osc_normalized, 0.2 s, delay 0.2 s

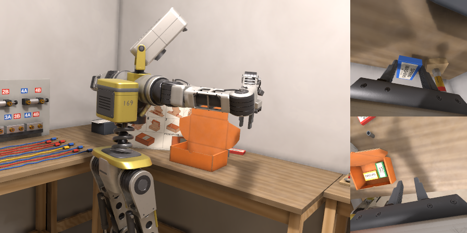R 389 -329 240, 17 13 -98, 26 -96 -8, 30. L 467 677 73, 42 17 -89, -28 96 5, 56. Base. Camera -927 -1347 538, 65 74 -17, 75 -65 7

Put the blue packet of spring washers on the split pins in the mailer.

[0.000, 0.000, 0.000, 0.000, 0.000, 0.000, 0.46, -0.033, -0.251, 0.253, -0.026, 0.006, -0.020, 0.06, 0.000, 0.000, 0.000]
